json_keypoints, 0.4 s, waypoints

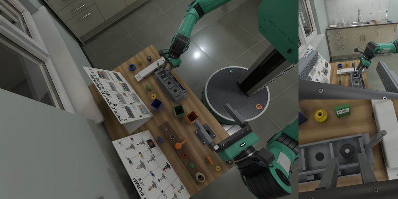R 599 -220 109, 49 5 -87, 13 -99 1, 35. L 611 186 465, 9 -99 -7, -96 -7 -26, 110. Camera 759 226 958, 2 -35 -94, -90 41 -17
{"right": {"points": [540.3, -226.1, 213.6, 595.3, -192.3, 108.8, 602.5, -246.9, 109.4]}, "left": {"points": [599.5, 305.2, 473.0, 547.9, 181.4, 447.9, 673.3, 190.7, 481.2]}}

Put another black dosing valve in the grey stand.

{"right": {"points": [514.7, -267.9, 225.1, 575.0, -245.7, 120.1, 570.8, -300.6, 120.5]}, "left": {"points": [599.1, 305.4, 473.0, 547.6, 181.5, 447.9, 672.9, 190.9, 481.3]}}
